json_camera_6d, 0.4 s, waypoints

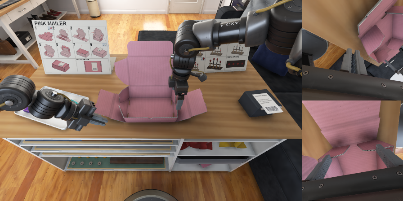R 118 -17 651, 1 64 77, 3 77 -64, 110. L -199 88 585, 61 37 70, 62 -78 -12, 7. Base. Head 0 50. Camera 579, 0 -64 -77
{"right": {"position": [0.118, -0.017, 0.651], "rotation": [0.999, -0.029, 0.014, 0.031, 0.767, -0.641], "gripper": 0.110}, "left": {"position": [-0.199, 0.088, 0.585], "rotation": [-0.504, -0.503, 0.702, 0.616, -0.779, -0.116], "gripper": 0.007}, "base": [0.000, 0.000, 0.000], "head": [-0.001, 0.874]}

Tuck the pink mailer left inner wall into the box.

{"right": {"position": [0.114, -0.012, 0.657], "rotation": [0.999, -0.030, 0.014, 0.032, 0.766, -0.642], "gripper": 0.107}, "left": {"position": [-0.223, 0.098, 0.634], "rotation": [-0.058, -0.748, 0.661, 0.641, -0.536, -0.549], "gripper": 0.000}, "base": [0.000, 0.000, 0.000], "head": [-0.001, 0.874]}
